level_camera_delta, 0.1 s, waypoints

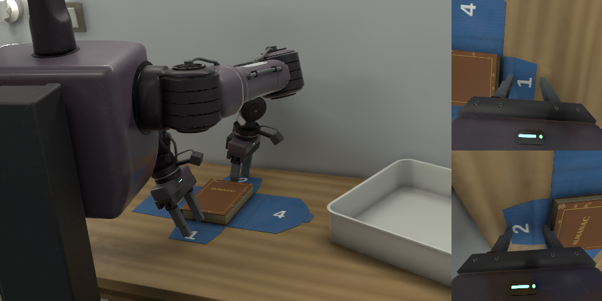R -34 786 1658, -20 98 6, -41 -3 -91, 65. L -145 766 1395, 33 94 -10, -41 4 -91, 56. Base. Camera 802, -3 39 92, 100 9 0

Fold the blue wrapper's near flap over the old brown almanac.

R500503499499500500501 L501522502500500500499 B501500500
